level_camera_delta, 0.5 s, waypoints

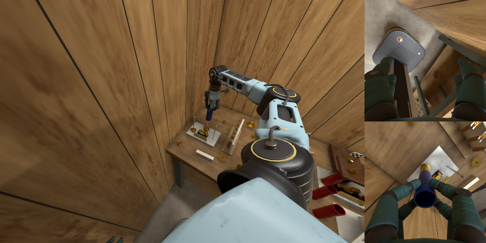R 178 477 597, 0 100 0, 20 0 -98, 13, tips 18 -14 130, 19 15 130, -19 15 130, -19 -15 130. L -254 665 -57, 21 92 33, 4 -34 94, 112, tips 19 66 131, 19 -66 131, -19 -66 131, -19 66 131. Base. Head -42 45. Camera 1458, 0 71 71, 100 0 0

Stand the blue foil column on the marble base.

R500584500500500500487t499509497i501482492m501482492r501518492 L500500500 B500500500
